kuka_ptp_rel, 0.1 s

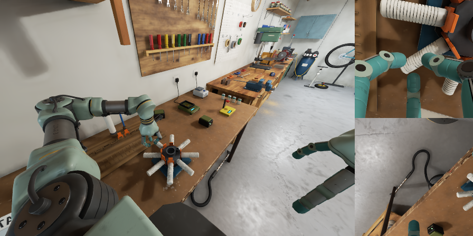R joints 110 31 -73 117 -111 133 133, 365 -116 374, 0 0 -100, 0 100 0, 142, tips 0 -82 147, 71 41 147, -71 41 147. L joints 101 84 -107 121 -126 101 -51, 359 440 142, 3 3 -100, 54 -84 -1, 23, tips 0 19 146, 17 -10 146, -17 -10 147. Torso joints 451. Base. Head 38 36. Camera 95 55 632, 64 50 -59, 61 -79 0

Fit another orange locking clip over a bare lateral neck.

R: PTP_REL {A1 -0.01, A2 0.08, A3 -0.03, A4 -0.02, A5 -0.01, A6 -0.02, A7 -0.09}
L: PTP_REL {A1 -0.32, A2 1.62, A3 0.53, A4 -3.17, A5 -0.63, A6 0.41, A7 -8.57}
L: GRIP(23.9)
